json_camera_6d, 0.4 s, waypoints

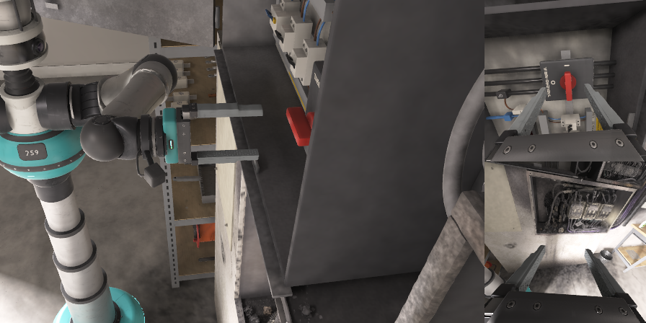R -640 143 867, 87 43 23, -9 61 -79, 80. L 17 -44 752, 99 -4 12, -5 75 66, 77. Camera 2139, 5 -74 -67
{"right": {"position": [-0.640, 0.143, 0.867], "rotation": [0.478, -0.667, -0.571, -0.090, 0.609, -0.788], "gripper": 0.080}, "left": {"position": [0.017, -0.044, 0.752], "rotation": [0.119, 0.658, -0.744, -0.049, 0.752, 0.657], "gripper": 0.077}}

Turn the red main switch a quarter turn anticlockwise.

{"right": {"position": [-0.640, 0.143, 0.867], "rotation": [0.478, -0.667, -0.571, -0.090, 0.609, -0.788], "gripper": 0.080}, "left": {"position": [0.070, -0.054, 0.776], "rotation": [0.153, 0.656, -0.740, -0.049, 0.752, 0.657], "gripper": 0.048}}
